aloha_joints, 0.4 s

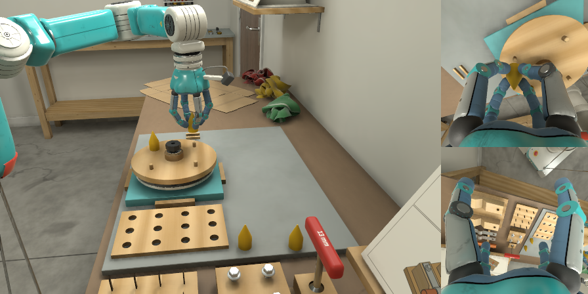R joints 116 50 -77 96 121 -97 -17, 404 -110 321, 0 0 -100, 0 100 0, 126, tips 0 -73 123, 72 0 123, 0 72 123, -72 0 123. L joints 39 91 -31 114 -85 92 -5, 379 446 130, 1 1 -100, 77 -64 0, 19, tips 0 16 123, 17 0 122, 0 -16 123, -16 0 122. Torso joints 443. Base. Camera 732 -188 425, -37 82 -45, 92 40 -2
[0.677, 1.585, -0.541, 1.982, -1.485, 1.612, -0.094, 0.15, 0.000, 0.016, 0.123, 0.017, 0.000, 0.122, 0.000, -0.016, 0.123, -0.016, 0.000, 0.122, 2.024, 0.870, -1.339, 1.671, 2.107, -1.687, -0.304, 1.00, 0.000, -0.073, 0.123, 0.072, 0.000, 0.123, 0.000, 0.072, 0.123, -0.072, 0.000, 0.123, 0.443, 0.000, 0.000, 0.000]

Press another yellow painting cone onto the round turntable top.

[0.629, 1.554, -0.573, 1.983, -1.546, 1.554, -0.092, 0.03, 0.000, 0.011, 0.120, 0.011, 0.000, 0.120, 0.000, -0.008, 0.119, -0.011, 0.000, 0.119, 2.024, 0.870, -1.339, 1.671, 2.108, -1.687, -0.303, 1.00, 0.000, -0.073, 0.123, 0.072, 0.000, 0.123, 0.000, 0.072, 0.123, -0.072, 0.000, 0.123, 0.443, 0.000, 0.000, 0.000]
